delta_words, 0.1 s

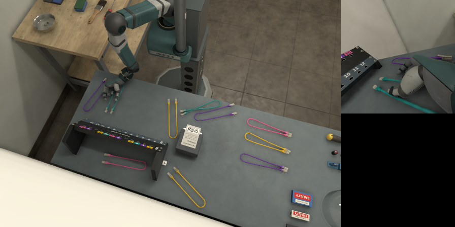R -421 1239 604, -11 36 -93, -99 2 13, 28, tips 15 17 124, 15 76 125, 6 43 75. Base. Camera 2090, -5 93 38, 100 5 0

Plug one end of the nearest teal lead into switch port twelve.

R right 1 tipaway 0 open 1t500500500i500499500m500500500 B500500500
